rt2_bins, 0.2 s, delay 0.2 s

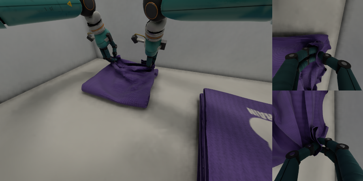R 627 20 81, 54 2 -84, 83 -18 53, 0, tips 0 -4 142, 12 6 144, -12 4 144. L 664 218 82, 43 -14 -89, 87 -17 45, 0, tips 0 8 143, 12 -9 145, -12 -9 145. Base. Head 10 38. Camera 193 15 247, 78 14 -62, 17 -99 0

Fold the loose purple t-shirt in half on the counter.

0 131 128 120 129 126 128 254 128 128 128 128 128 128 128 128 128 131 128 119 129 125 128 255 128 128 128 128 128 128 128 128 128 128 128 128 128 128
